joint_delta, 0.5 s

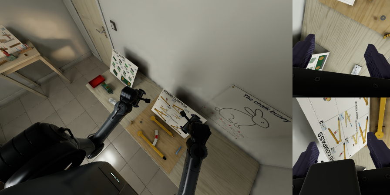R joints 5 1 -21 114 -5 -94 121, 493 -89 362, 41 10 -90, -91 11 -40, 94. L joints -8 5 -3 129 14 -100 88, 427 260 370, 37 1 -93, -92 -11 -37, 94. Torso joints 677. Base. Camera 210 39 1010, 36 28 -89, 61 -79 0

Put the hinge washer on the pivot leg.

R582561368355377715198500 L500499500499500501499500 B500500500
